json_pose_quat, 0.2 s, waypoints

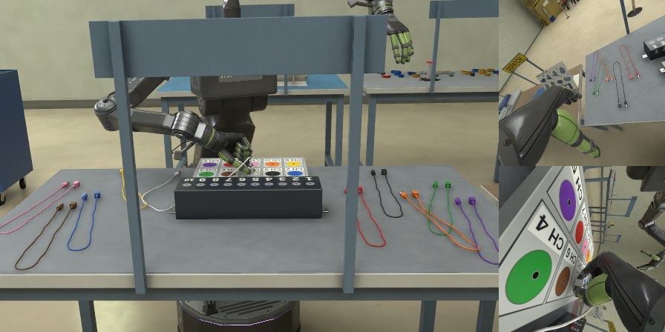R 467 -117 64, 59 51 -63, -67 74 -2, 4, tips 15 34 124, 17 60 126, 6 46 63, -10 43 56, -22 42 51. L 406 384 345, 0 0 -100, -100 0 0, 96, tips 15 12 123, 21 -106 124, 4 -106 125, -13 -107 122, -28 -104 102. Base. Camera 1785 -620 530, -89 34 -31, 36 93 -2
{"right": {"position": [0.467, -0.117, 0.064], "rotation": [0.404, -0.329, 0.842, 0.143], "gripper": 0.004, "thumb": [0.015, 0.034, 0.124], "index": [0.017, 0.060, 0.126], "middle": [0.006, 0.046, 0.063], "ring": [-0.010, 0.043, 0.056], "little": [-0.022, 0.042, 0.051]}, "left": {"position": [0.406, 0.384, 0.345], "rotation": [0.001, 0.707, -0.707, 0.000], "gripper": 0.096, "thumb": [0.015, 0.012, 0.123], "index": [0.021, -0.106, 0.124], "middle": [0.004, -0.106, 0.125], "ring": [-0.013, -0.107, 0.122], "little": [-0.028, -0.104, 0.102]}, "base": [0.000, 0.000, 0.000]}

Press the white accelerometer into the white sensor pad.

{"right": {"position": [0.467, -0.117, 0.075], "rotation": [0.402, -0.331, 0.842, 0.141], "gripper": 0.014, "thumb": [0.015, 0.027, 0.124], "index": [0.015, 0.068, 0.126], "middle": [0.006, 0.044, 0.068], "ring": [-0.010, 0.040, 0.061], "little": [-0.022, 0.040, 0.055]}, "left": {"position": [0.407, 0.383, 0.345]}}
